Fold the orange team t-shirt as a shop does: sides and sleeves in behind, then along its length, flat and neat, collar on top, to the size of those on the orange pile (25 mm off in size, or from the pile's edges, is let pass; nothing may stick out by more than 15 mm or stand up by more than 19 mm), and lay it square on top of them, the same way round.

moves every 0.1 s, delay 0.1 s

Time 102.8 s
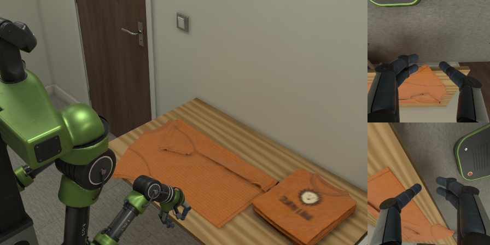C535 R494804528512598512409516461028t500477646i512522646m488522646e418777451 L398805603519597518442496581040t500529645i512472647m488472647e328772532

hold
R501499500 L500502498502502501500t500506500i500494500m500494500
R504500502 L501505499504505502500t500510500i500490500m500490500
R507500503 L502508499506507502500
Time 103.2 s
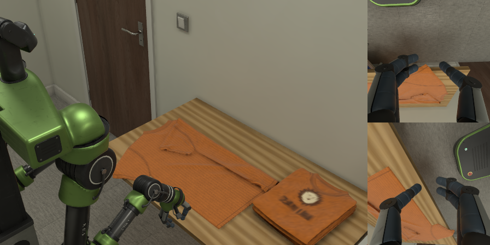C535 R493803528513598512409516461028t500477646i512522646m488522646e418777451 L397805602518597518442496581043t500531646i512471647m488471647e328772532

R508500503499500501500 L502509499507509503500
R508500504 L503510498508510503500
R509500504499499501500 L503511498509511504500
R510501505 L504512498510511504500
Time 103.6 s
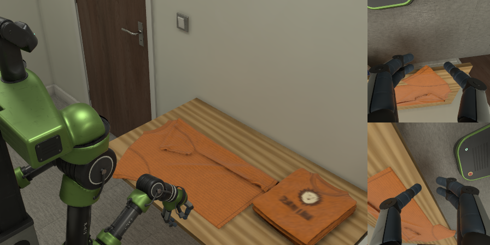C535 R496804529512599511409515461028t500477646i512522646m488522646e420778454 L398808602517596523450488586059t500539645i512463647m488463646e323771533

R511501505 L504513499511512504500
R512502505499499501500 L505513500512513504500
R512502506 L506513500512514504500
R513502506 L507513501512514505500
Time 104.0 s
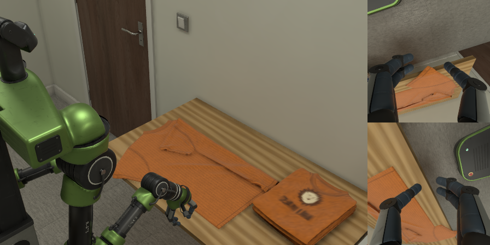C535 R499804531511599511409514460028t500477646i512522646m488522646e422779458 L399812602516593532462476589060t500539645i512463647m488463646e317769537

R514503506499500501500 L508514501513515505500
R515503507 L509514502513515505500
R516504507498499501500 L509514503514516506500
R516504507 L509514504514516506500
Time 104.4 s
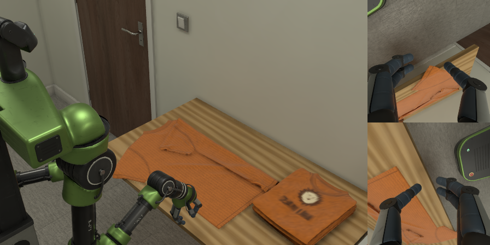C535 R504805533510599510409513460028t500477646i512522646m488522646e425780462 L402816603517589543478461590060t500539645i512463647m488463646e313767541

R517505507 L509514505514517506500
R517505508499499501500 L510514505514517506500
R517505508 L510513505515517506500
R517505508499499501500 L510512506515517505500
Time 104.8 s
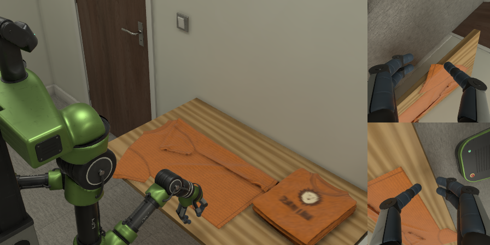C535 R509807535509599508410511459028t500477646i512522646m488522646e430781467 L405820605520583553498447585060t500539645i512463647m488463646e312767544

R518506508 L510512506515517505500
R518507508499500501500 L510511507514517505500
R517507508499500501500 L510511507514516506500
R517507508 L510510507512515505500
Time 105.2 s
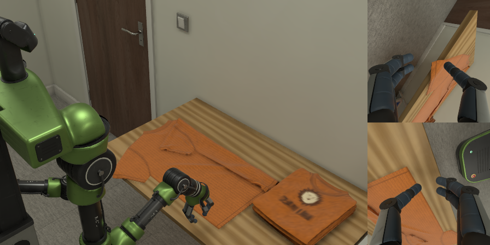C535 R515809538507599507410510458028t500477646i512522646m488522646e434781471 L409824607526574562516434573060t500539645i512463647m488463646e311766544

R517508508499499501500 L510510508510513503500
R517510507498499501500 L510509509507510501500
R516511507498499501500 L511508509505508500500
R516514507498499501500 L512507510504506499500
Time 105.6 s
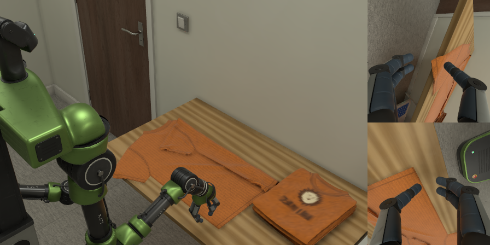C535 R521811541506600506410508457028t500477646i512522646m488522646e439781476 L412827610532568566529427561060t500539645i512463647m488463646e314767540

R515515507499499501500 L512506511503506498500
R514516507499500501500 L512506511503505498500
R514516507499500501500 L511505511503505498500
R513515506499500501500 L511504510503505499500
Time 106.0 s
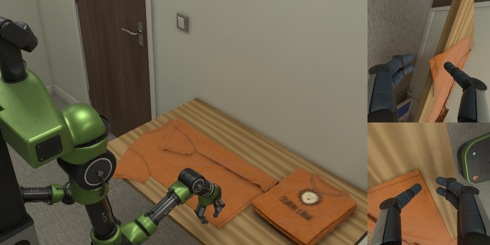C535 R525816543504600504410506456028t500477646i512522646m488522646e443781479 L416829613537565566532424557060t500539645i512463647m488463646e319769535

R512514505499499501500 L511504510502504499500
R511513505499499501500 L510504509502504499500
R509512504 L509503508
R506508503 L505502505501502499500
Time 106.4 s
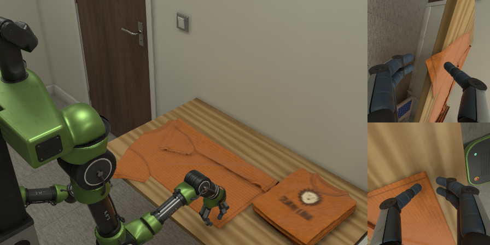C535 R530821545503600502410503456028t500477646i512522646m488522646e447780482 L420831617542562566534422553060t500539645i512463647m488463646e324771533

hold
R501501500500500500500
hold
L500499500
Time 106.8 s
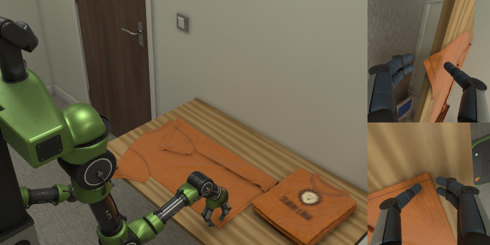C535 R532824546502600502411503455028t500477646i512522646m488522646e448780483 L422832619543562566534421551060t500539645i512463647m488463646e326772533

hold
hold
L501499502
R500499500 L503500504
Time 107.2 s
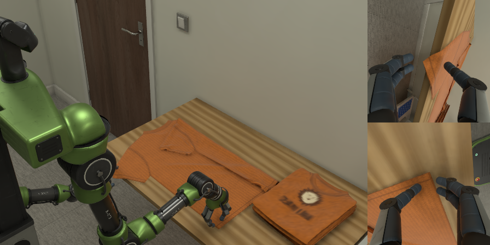C535 R532824546502600502411503455028t500477646i512522646m488522646e448780483 L422832619543562566534421551060t500539645i512463647m488463646e326772533

L505500507
R501500500 L507500508
L508500508
R501501500 L508500508
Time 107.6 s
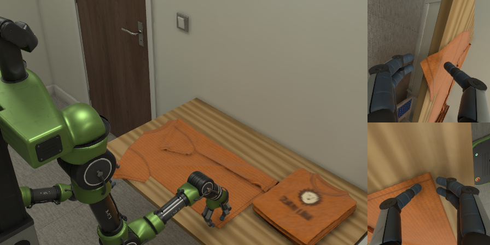C535 R532824546502600502411503455028t500477646i512522646m488522646e448780483 L424832621543561566534421551060t500539645i512463647m488463646e328773533

R500501500 L506499507
R500502500 L505498506
R500502500 L503495504
R499503500 L503492502
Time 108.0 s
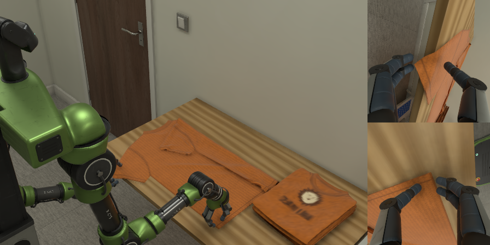C535 R532824546502600502411503455028t500477646i512522646m488522646e449780483 L426832623543561566534421551060t500539645i512463647m488463646e331774534

R499504500 L502488501
R499504499 L501486500
R499504499 L500486500
R500503499 L499486500
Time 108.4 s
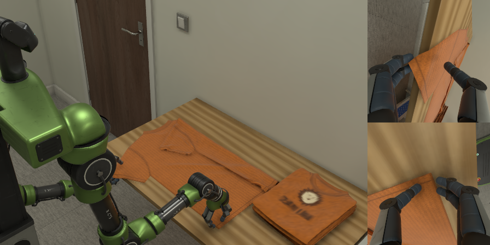C535 R532825546502600502411503455028t500477646i512522646m488522646e449780483 L427829624543561566534421551060t500539645i512463647m488463646e331774534

L499487500
R500502500 L499488499
L500489499
R499501500 L500491499
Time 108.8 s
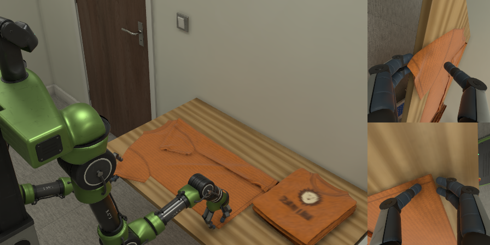C535 R532827546502600502411503455028t500477646i512522646m488522646e449780483 L427825624543562566534421551060t500539645i512463647m488463646e330773533

hold
hold
L499498500
hold
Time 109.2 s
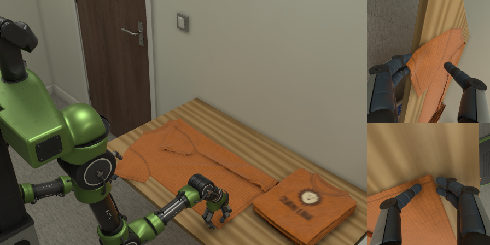C535 R532827546502600502411503455028t500477645i512522646m488522646e449780483 L427822624543562566534421551060t500539645i512463647m488463646e329773533

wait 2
R500500500t500504500i500497500m500496500 L499500499t500496500i500504500m500504500
R502500500t500505500i500496500m500495500 L499501498t500495500i500505500m500505500
R503500501t500505500i500496500 L499502497t500495500i500505500m500505500
R503500501t500505500i500496500m500495500 L499502497t500495500i500505500m500505500
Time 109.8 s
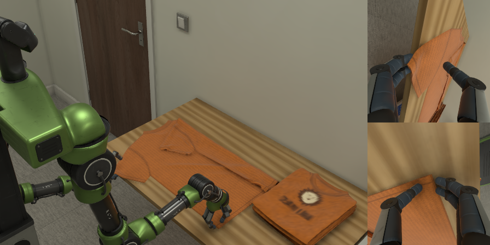C535 R533827547502600502411503455023t500480645i512520646m488519647e449780483 L427822624543561566534421551054t500536646i512465647m488465647e329773533

R503500501t500505500i500496500m500495500 L498502497t500495500i500505500m500505500
R503500501t500505500i500496500m500495500 L498502497t500495500i500505500m500505500
R503500501t500505500i500496500m500495500 L498503497t500495500i500505500m500505500
R503500501t500505500i500496500m500495500 L498503498t500495500i500505500m500505500
